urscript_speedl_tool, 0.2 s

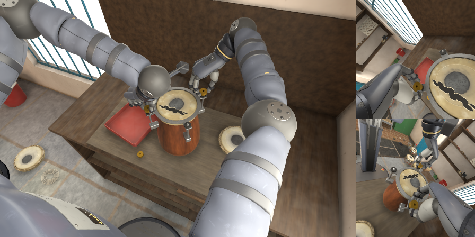R 69 492 487, 0 100 0, -98 0 -17, 20, tips 14 29 125, 24 64 126, 6 64 125, -10 43 56, -22 42 51. L -122 491 416, 0 100 0, 65 0 -76, 20, tips 15 -28 124, 24 -63 125, 6 -64 125, -10 -43 56, -22 -42 50. Base. Camera 789, -3 80 60, 100 4 0

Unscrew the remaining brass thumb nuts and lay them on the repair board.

speedl(in_tool([0.001, 0.001, 0.003, 0.00, 0.01, 0.37]), a=5) # right
rq_move(198) # right
set_thumb([-0.003, -0.040, 0.008]) # right
set_index([0.003, 0.027, 0.005]) # right
set_middle([0.000, 0.024, 0.005]) # right
set_ring([0.000, 0.000, 0.000]) # right
set_little([0.000, 0.000, 0.000]) # right
speedl(in_tool([-0.001, 0.000, 0.004, 0.00, 0.00, 0.39]), a=5) # left
rq_move(198) # left
set_thumb([-0.002, 0.035, 0.006]) # left
set_index([0.002, -0.022, 0.003]) # left
set_middle([0.000, -0.024, 0.004]) # left
set_ring([0.000, 0.000, 0.000]) # left
set_little([0.000, 0.000, 0.000]) # left
set_base([0.000, 0.000, 0.00])
